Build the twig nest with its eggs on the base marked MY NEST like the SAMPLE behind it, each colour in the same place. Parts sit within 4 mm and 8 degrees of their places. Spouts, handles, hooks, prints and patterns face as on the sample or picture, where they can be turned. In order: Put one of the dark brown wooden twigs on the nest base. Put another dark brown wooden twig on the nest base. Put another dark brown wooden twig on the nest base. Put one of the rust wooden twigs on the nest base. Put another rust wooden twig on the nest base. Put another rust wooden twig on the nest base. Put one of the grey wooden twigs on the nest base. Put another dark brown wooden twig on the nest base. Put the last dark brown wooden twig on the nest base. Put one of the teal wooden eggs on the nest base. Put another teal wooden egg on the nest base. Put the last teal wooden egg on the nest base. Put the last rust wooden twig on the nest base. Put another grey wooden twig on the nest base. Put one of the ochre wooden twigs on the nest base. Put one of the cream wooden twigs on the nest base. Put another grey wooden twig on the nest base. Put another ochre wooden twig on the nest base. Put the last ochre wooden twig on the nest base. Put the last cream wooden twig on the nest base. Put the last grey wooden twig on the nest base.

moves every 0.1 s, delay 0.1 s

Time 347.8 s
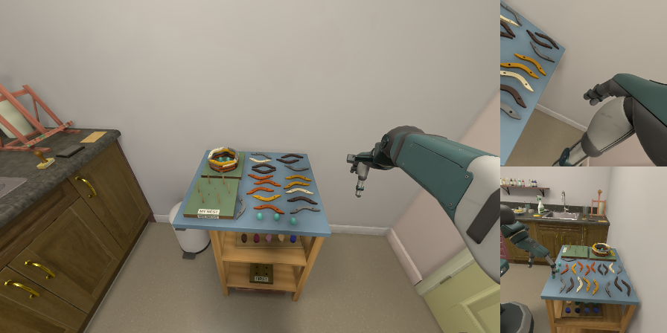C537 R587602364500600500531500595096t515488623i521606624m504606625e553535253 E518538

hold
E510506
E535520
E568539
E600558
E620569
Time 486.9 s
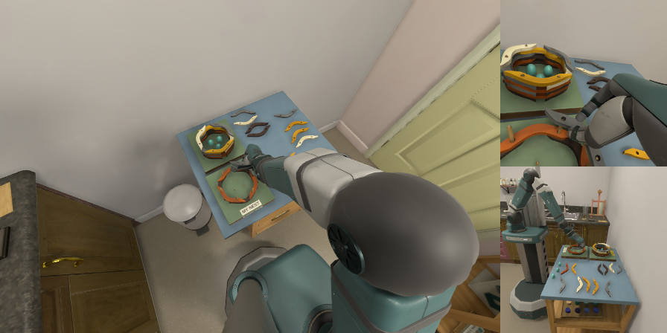C563 R494661337462592505514500599004t516533625i516558626m506544570e530542257 E562563

R500504499
R500509499
R500514500
R500517500
R500515500
R500511500
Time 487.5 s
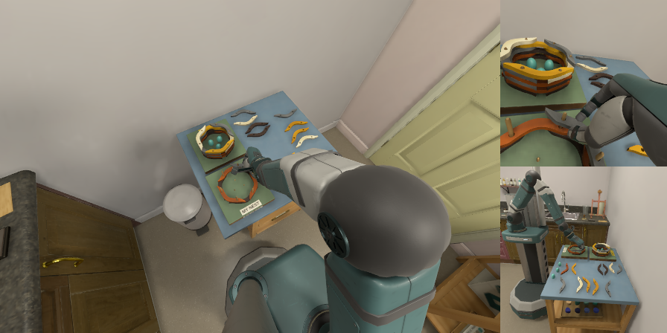C563 R494666337462592505513500599004t516533625i516558626m506544570e529545261 E562563

hold
hold
hold
hold
Rt501503499i501496499
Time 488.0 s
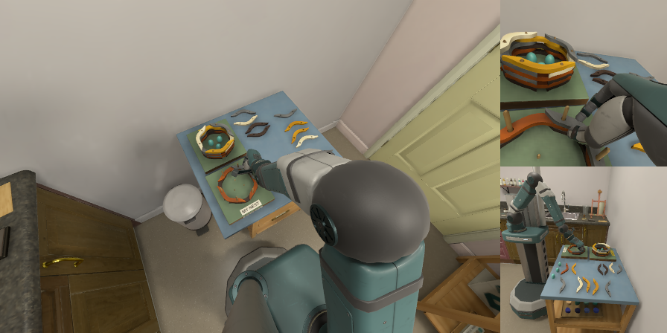C563 R494669337462592505514500599004t516533625i516558626m506544570e528546263 E562563

Rt500501500i500499500
Rt500499500i500501500
Rt500497500i500503500
Rt500495500i499505500
Rt500492499i499509499m500500502
Rt500496500
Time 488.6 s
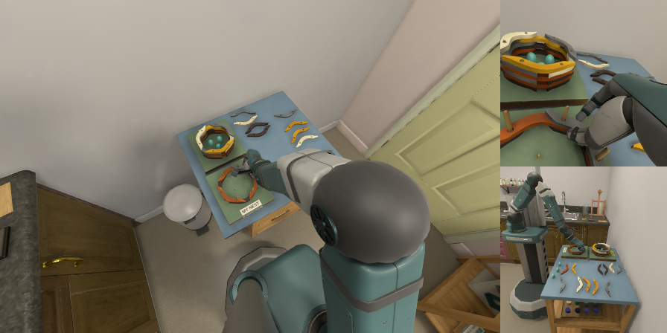C563 R494669337462592505514500599008t516530625i516561626m506544570e528546263 E562563

Ri500504500m500500502
Rt500501500m500500502
R500495500m500500502
R500487500
R500474503m500500502
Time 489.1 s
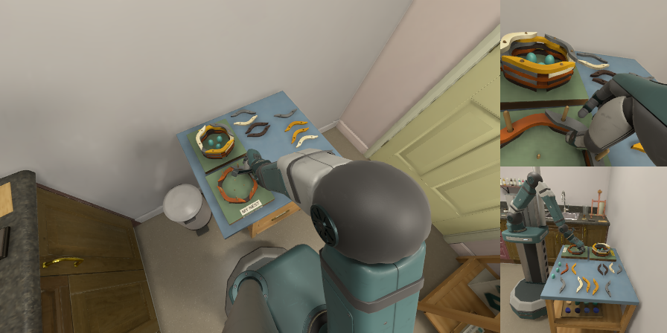C563 R494668337462592505514500599015t516526624i515568626m506544573e529546262 E562563

R501465509500499498500
R502467524500497496500
R503474540500496494500
R504486549500495492500
R506496552500495492500
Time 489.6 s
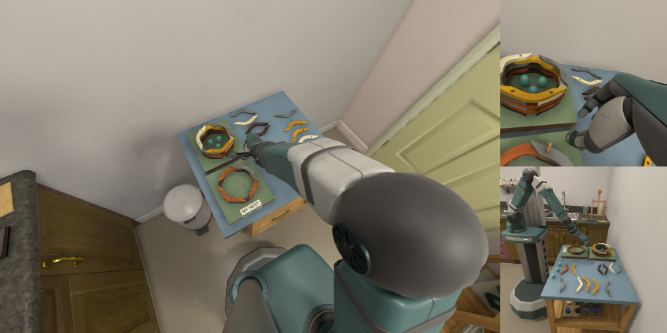C563 R495653348467594504510499599015t516526624i515568626m506544574e531542258 E562563

R509503552500495492500
R511507552501495492500
R513511551501495493500
R514514550501495493500
R515516550501495493500
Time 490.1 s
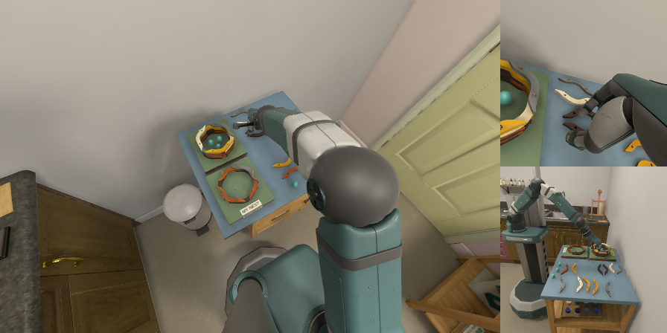C563 R500655375481598501500499600015t516526624i515568626m506544575e531556274 E562563

R516518548500495493500
R516520543500495494500
R515520537501496495500
R511516526501497497500
R507512515501499498500
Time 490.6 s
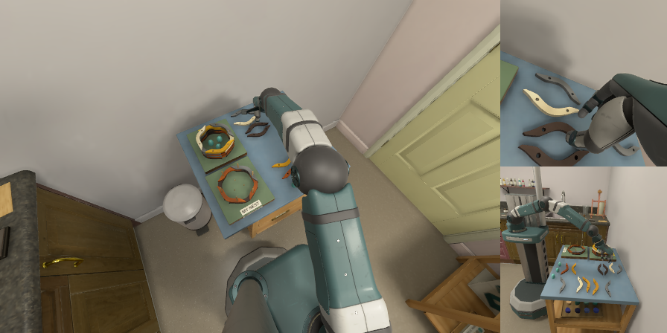C563 R508664399493600499491500600015t516526624i515568626m506544575e532581289 E562563

R503506506
hold
hold
R500500500500500500500
hold
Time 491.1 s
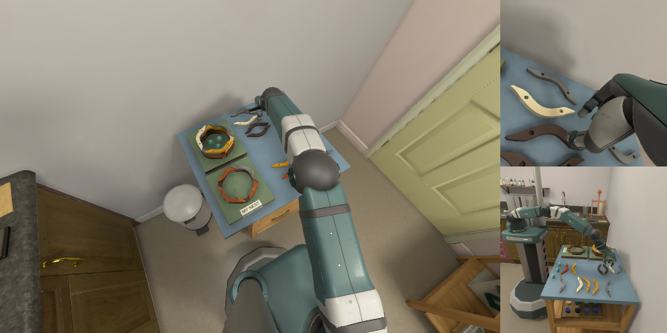C563 R510668403495600500490500599015t516526624i515568626m506544575e533589292 E562563

hold
R500504500
R500510500
R500517500
R500522500
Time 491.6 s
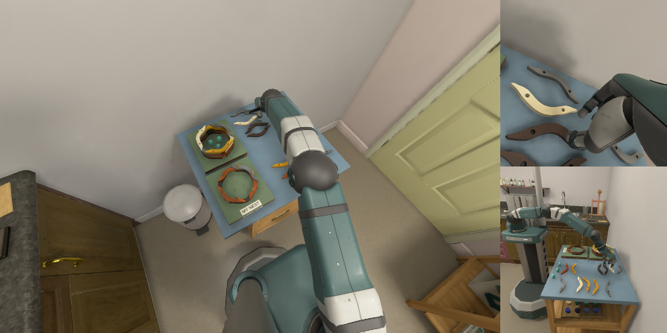C563 R510671403495600499490500599015t516526624i515568626m506544575e533590292 E562563

R500521500
R500516500
R500511500
R500508499
hold
